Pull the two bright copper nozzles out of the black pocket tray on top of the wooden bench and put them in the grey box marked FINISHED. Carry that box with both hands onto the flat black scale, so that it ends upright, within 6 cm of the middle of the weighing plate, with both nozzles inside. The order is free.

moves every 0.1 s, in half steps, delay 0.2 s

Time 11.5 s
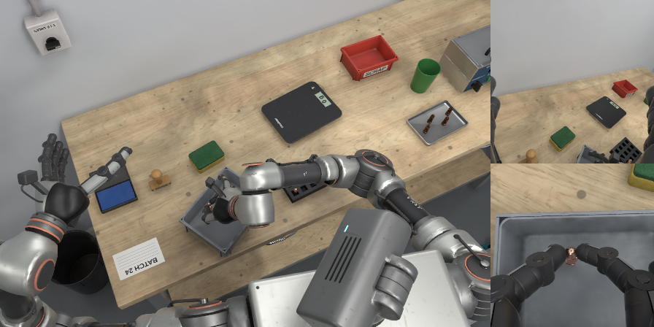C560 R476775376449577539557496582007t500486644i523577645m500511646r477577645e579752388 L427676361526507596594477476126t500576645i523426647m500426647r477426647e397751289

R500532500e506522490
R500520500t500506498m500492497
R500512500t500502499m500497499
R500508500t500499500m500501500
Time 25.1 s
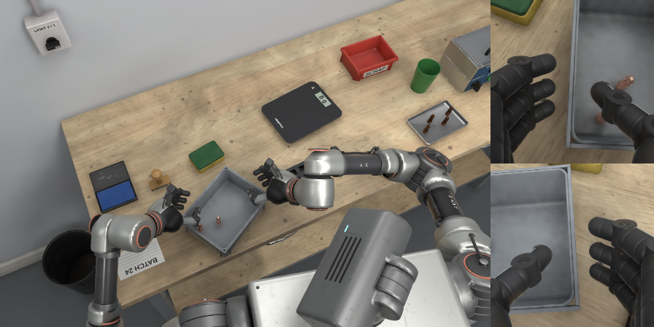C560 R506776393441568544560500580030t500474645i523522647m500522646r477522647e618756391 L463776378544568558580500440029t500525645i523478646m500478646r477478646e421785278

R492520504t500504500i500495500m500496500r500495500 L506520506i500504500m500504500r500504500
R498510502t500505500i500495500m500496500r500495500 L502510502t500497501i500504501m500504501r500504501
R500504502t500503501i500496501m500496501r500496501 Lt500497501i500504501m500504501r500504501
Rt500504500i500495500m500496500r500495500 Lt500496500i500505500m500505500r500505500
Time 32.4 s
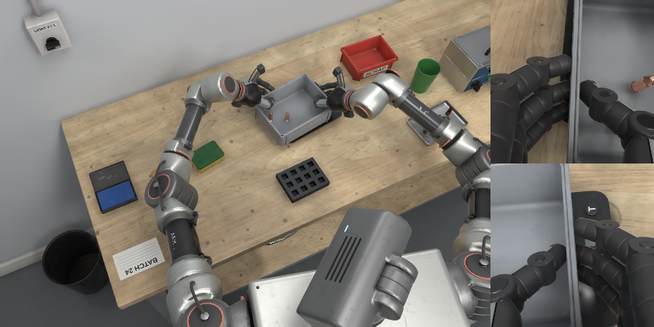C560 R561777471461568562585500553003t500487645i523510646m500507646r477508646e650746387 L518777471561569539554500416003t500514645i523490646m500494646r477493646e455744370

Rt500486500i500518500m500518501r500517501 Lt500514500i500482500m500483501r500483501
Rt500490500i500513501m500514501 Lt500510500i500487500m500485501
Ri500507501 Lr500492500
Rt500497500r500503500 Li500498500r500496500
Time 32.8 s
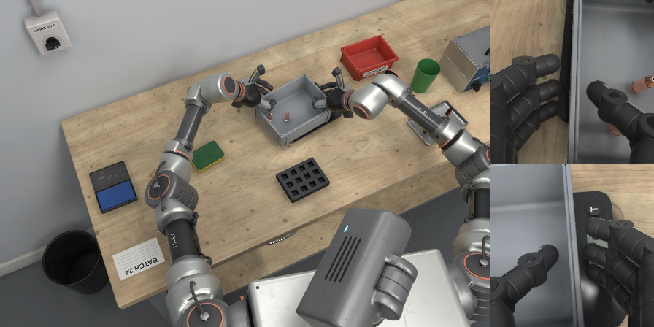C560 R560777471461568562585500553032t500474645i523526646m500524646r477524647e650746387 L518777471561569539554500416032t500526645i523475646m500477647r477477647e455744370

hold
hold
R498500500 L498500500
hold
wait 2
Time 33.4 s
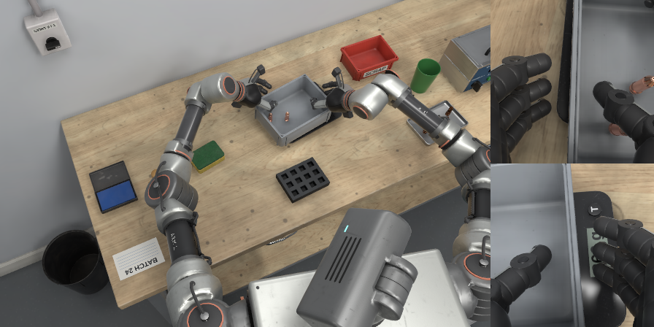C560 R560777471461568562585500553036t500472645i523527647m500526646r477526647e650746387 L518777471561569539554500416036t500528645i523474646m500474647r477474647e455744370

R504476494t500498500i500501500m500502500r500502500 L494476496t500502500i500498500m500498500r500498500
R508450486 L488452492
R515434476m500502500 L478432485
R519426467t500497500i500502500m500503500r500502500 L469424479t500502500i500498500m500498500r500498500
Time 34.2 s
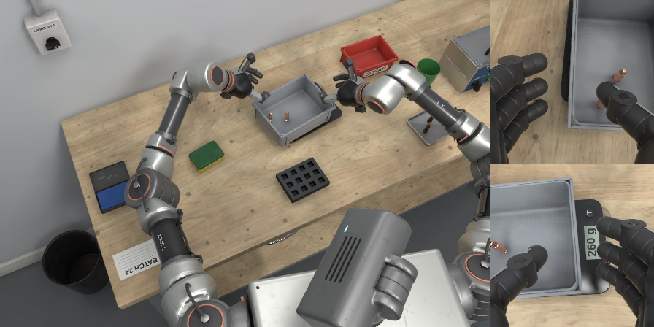C560 R566756461461568563585500553049t500466645i523533647m500533647r477532647e659737385 L508756465561569540554500416048t500533645i523467647m500468647r477468647e441736367

R510482486 L486480492
R504494498
Rm500501500 L500500502
hold
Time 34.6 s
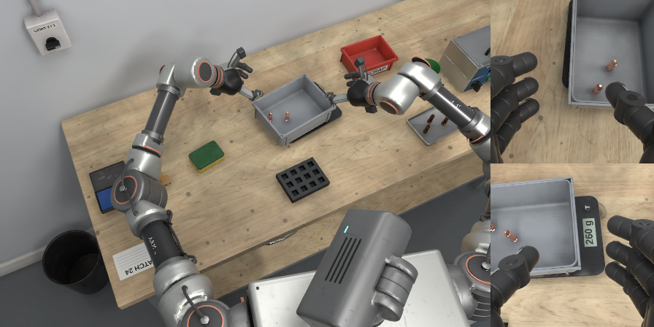C560 R569750457461568562585500553059t500461645i523538647m500537646r477537647e662735384 L504751462561569539554500416059t500539645i523462646m500463647r477463647e438734366

hold
hold
hold
hold
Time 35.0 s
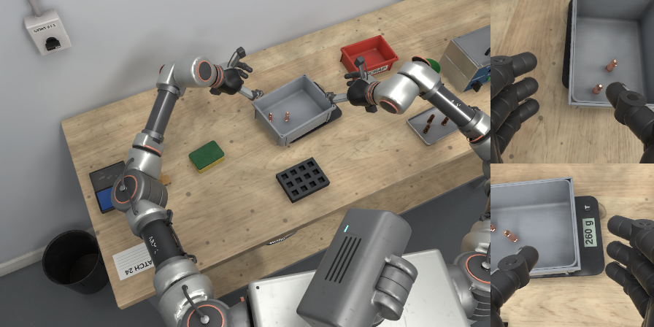C560 R569750457461568562585500553059t500461645i523538647m500538646r477537647e662735384 L504751462562569539554500416059t500539645i523462646m500462647r477463647e438734366

hold
hold
hold
hold
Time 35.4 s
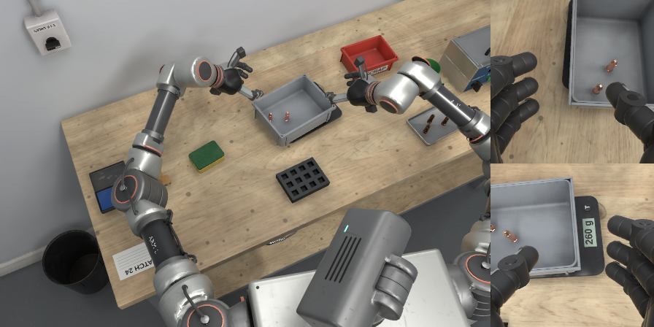C560 R569750457461568562585500553059t500461645i523538647m500538646r477537647e662735384 L504751462561569539554500416059t500539645i523462646m500462647r477463647e438734366

hold
hold
hold
hold
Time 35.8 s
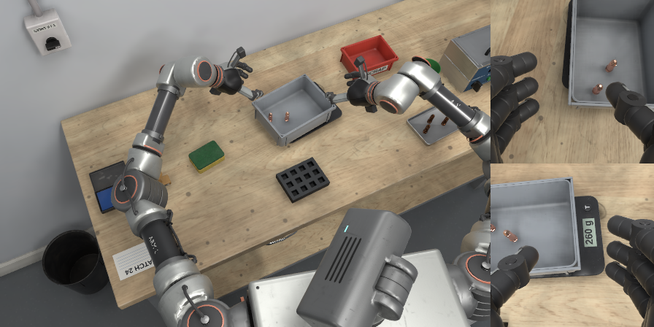C560 R569750457461568562585500553059t500461645i523538647m500538646r477537647e662735384 L504751462561569539554500416059t500539645i523462646m500462647r477463647e438734366

done
